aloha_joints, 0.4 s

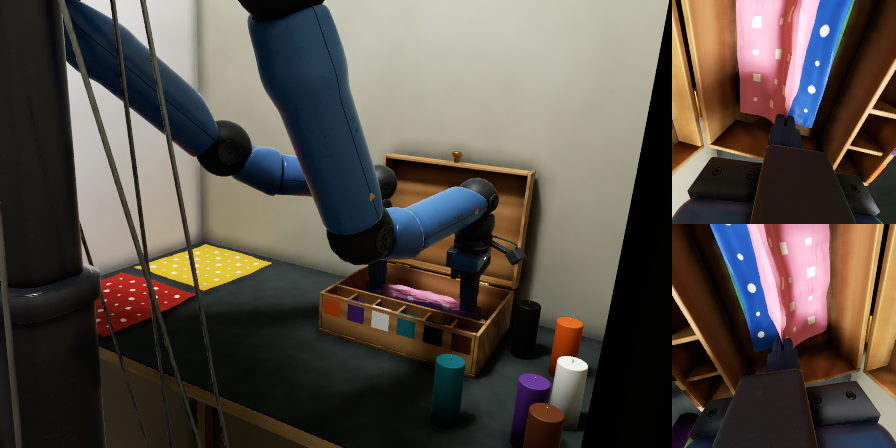R joints 14 20 78 2 -90 -103, 574 -328 79, 13 0 -99, 99 0 13, 2. L joints -37 41 42 -5 -77 -53, 573 -128 79, 13 0 -99, -99 0 -13, 2. Torso joints 760. Base. Camera -471 -614 527, 84 48 -27, 51 -86 4
[-0.637, 0.720, 0.729, -0.079, -1.347, -0.923, 0.03, 0.239, 0.347, 1.355, 0.034, -1.574, -1.806, 0.03, 0.760, 0.000, 0.000, 0.000]

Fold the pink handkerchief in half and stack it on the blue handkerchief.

[-0.638, 0.763, 0.570, -0.022, -1.315, -0.931, 0.00, 0.242, 0.343, 1.287, 0.015, -1.596, -1.810, 0.00, 0.760, 0.000, 0.000, 0.000]
